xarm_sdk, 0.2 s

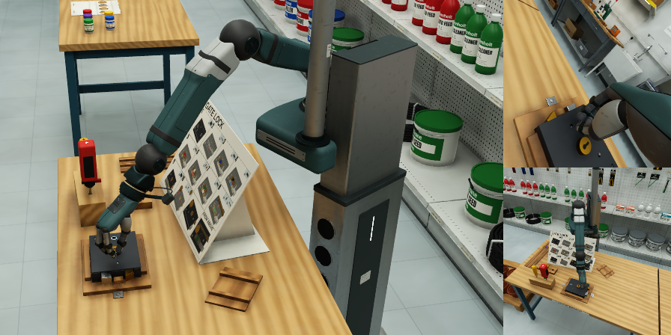R 93 683 76, 2 2 -100, 4 100 2, 2, tips 15 37 124, 24 55 126, 7 54 125. Base. Camera -1122 1404 1080, 63 -61 -48, -68 -73 3
arm.set_servo_cartesian([92.9, 683.0, 76.0, 178.7, 1.1, 177.5])
arm.set_gripper_position(17)
arm.move_thumb(15.0, 37.5, 124.3)
arm.move_index(23.7, 55.4, 125.6)
arm.move_middle(6.8, 53.5, 125.2)
base.move(0.0, 0.0, 0.0)

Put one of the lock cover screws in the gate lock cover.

arm.set_servo_cartesian([87.5, 680.8, 68.7, 178.7, 1.1, 178.0])
arm.set_gripper_position(0)
arm.move_thumb(15.3, 39.3, 123.8)
arm.move_index(24.0, 54.6, 124.9)
arm.move_middle(6.8, 53.0, 124.9)
base.move(-0.1, 0.0, 0.0)
